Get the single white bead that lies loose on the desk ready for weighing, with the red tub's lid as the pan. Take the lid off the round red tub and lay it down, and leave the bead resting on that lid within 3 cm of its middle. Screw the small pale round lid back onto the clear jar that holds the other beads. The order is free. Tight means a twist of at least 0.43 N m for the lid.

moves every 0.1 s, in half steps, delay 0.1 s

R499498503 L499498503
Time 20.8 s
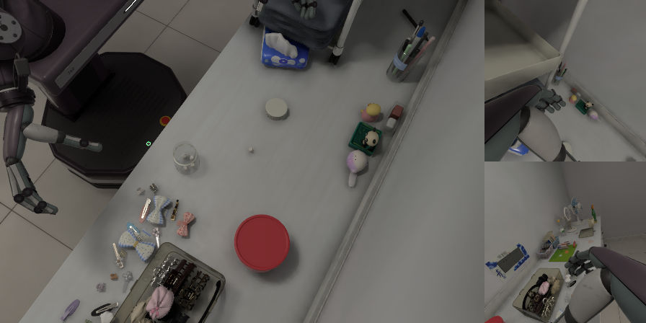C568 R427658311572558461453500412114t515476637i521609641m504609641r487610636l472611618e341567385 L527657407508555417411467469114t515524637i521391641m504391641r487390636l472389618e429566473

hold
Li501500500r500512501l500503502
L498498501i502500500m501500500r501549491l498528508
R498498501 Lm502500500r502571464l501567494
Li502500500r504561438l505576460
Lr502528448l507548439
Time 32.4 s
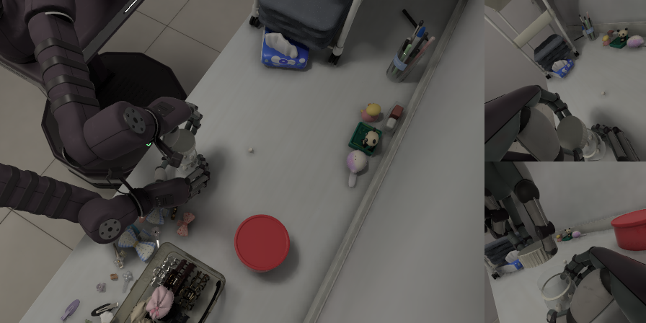C568 R469713343521549585598489482054t516507640i521576641m504576641r487572636l473571621e366631320 L470690343500600500450501413052t516493640i524426641m507426641r490464558l477464552e414634403

L497528504
hold
hold
hold
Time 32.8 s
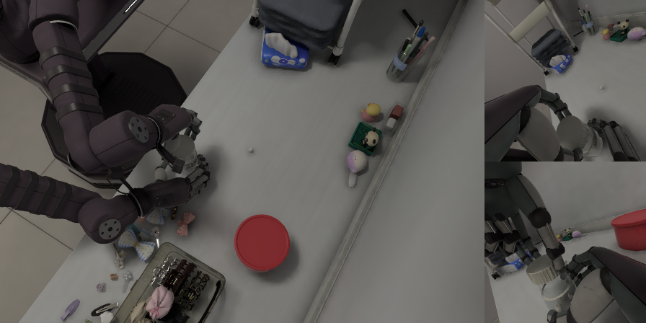C568 R469713343521549585598489482054t515506640i521576641m504576641r487572636l473571621e366631320 L469695343500600500450500413052t516493640i524426641m507426641r490464558l477464552e413635403

hold
L503500510490500506500e490460510
L507502517477502513500e475430516
L507504521470500517500e473414525
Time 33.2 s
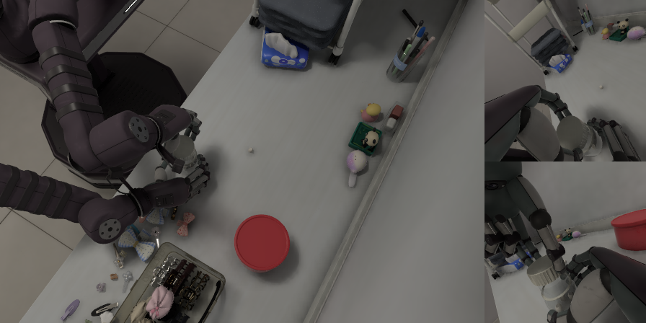C568 R469713343521548585598489482054t515506640i521576641m504576641r487572636l473571621e366631320 L470695343499600499450498413052t516493640i524426641m507426641r490464558l477464552e413633403

L506510519469500515500e478430522
L501510511478500510500
L498506501
L494502494
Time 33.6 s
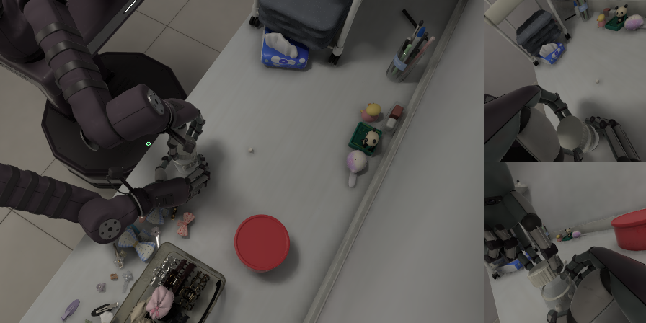C568 R469713343521548585598489482054t515507640i521576641m504576641r487572636l473571621e366631320 L470697345490598482451479415052t516493640i524426641m507426641r490464558l477464552e408620407

L493500492500500500500
L492498491510500494500
L491500489521500488500
L491502489530500483500
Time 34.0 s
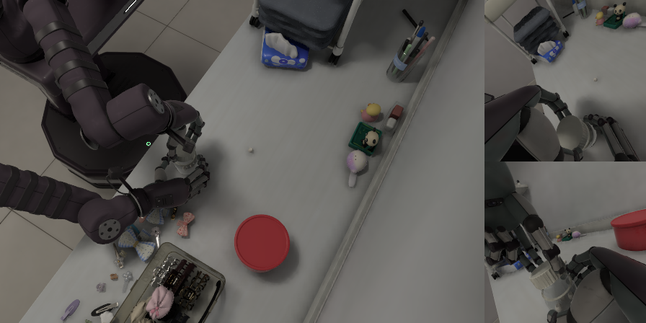C568 R469713342521549585598489482054t515506640i521576641m504576641r487572636l473571621e366631320 L470697344490598482451480415052t516492640i524426641m507425641r490464558l477464552e409622406

L492502491530500483500
L493502495521500488500
hold
L497498502503500498500
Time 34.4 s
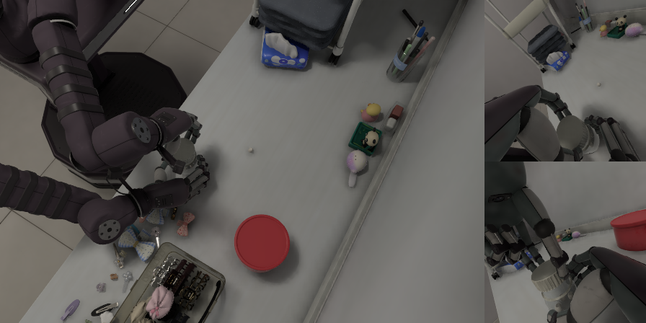C568 R469713342521548585598489482054t515506640i521576641m504576641r487572636l473571621e366631320 L469698342499600499450499413052t516492640i524426641m507425641r490464558l477464552e413634403

hold
hold
hold
L497500504
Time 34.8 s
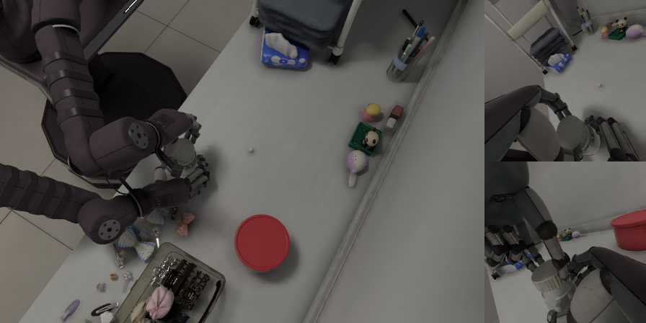C568 R469713342521548585598489482054t515506640i521576641m504576641r487572636l473571621e366631320 L469698342500600501450501413052t516492640i524426641m507425641r490464558l477464552e414636403

L497502504
L498506505498500501500
L498510505
R500500504 L498512505t499485498m499509497
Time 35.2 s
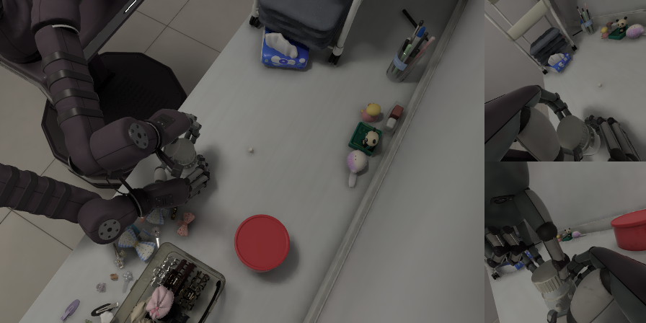C568 R469713342521548585598489482054t515506640i521576641m504576641r487572636l473571621e366631320 L469699343500600500450501413052t516492640i524426641m507425641r490464558l477464552e414636403

L498512505
L497514504
hold
hold
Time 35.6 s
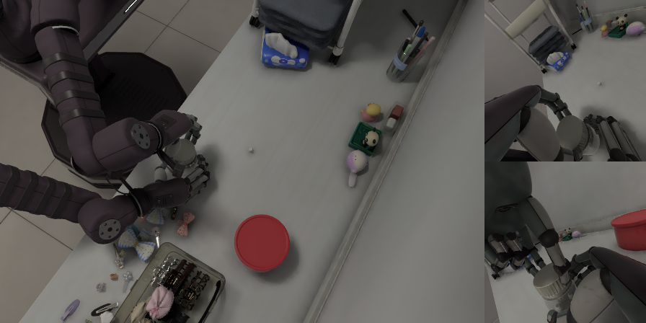C568 R469713343521548585598489482054t515506640i521576641m504576641r487572636l473571621e366631320 L469701343500600500450500413052t515492640i524426641m506425641r490464558l477464552e413636403

hold
L497504502498540501500e437488503
Rm500493498r501498500 L497504502498580501500
L497502502498614501500
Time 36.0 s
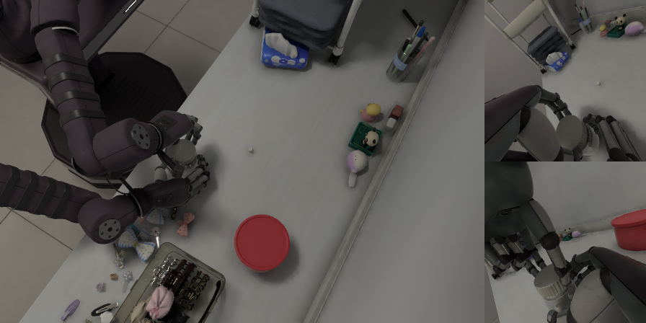C568 R469713343521549585598489482054t515506640i521576641m504576641r487571636l473571621e366631320 L469702343500600500446500416051t516491640i524425641m506425640r490464558l477464552e411636403

L497502504500628500500
L497502504499636498500e391426547
L497502504499638498500e422426549
L496502505499638498500
